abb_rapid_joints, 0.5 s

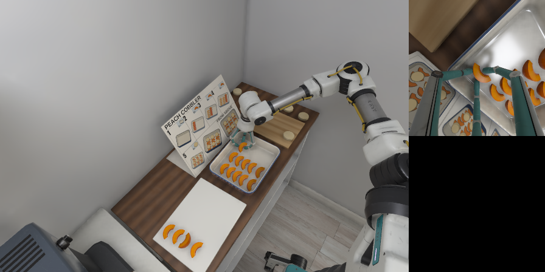R joints 109 66 -122 111 87 -69 -54, 552 -387 20, 8 -1 -100, -16 99 -2, 28, tips 0 -19 199, 19 11 199, -18 10 199. Torso joints 344. Base. Camera 301 315 989, 36 -53 -77, -87 -48 -7
MoveAbsJ [109.1,65.7,-122.0,111.1,86.6,-69.3,-54.5], vmax, fine, tool0;
g_MoveTo 28.5;
Set_thumb [0.0,-18.8,199.0];
Set_index [19.4,11.4,199.2];
Set_middle [-17.9,10.1,199.2];
Set_torso [343.6];
Set_base [0.0,0.0,0.0];

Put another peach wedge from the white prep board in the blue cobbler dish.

MoveAbsJ [110.8,66.0,-120.8,112.3,87.8,-71.6,-54.0], vmax, fine, tool0;
g_MoveTo 31.8;
Set_thumb [0.0,-20.9,199.0];
Set_index [21.2,12.8,199.1];
Set_middle [-19.2,11.4,199.1];
Set_base [0.0,0.1,0.0];
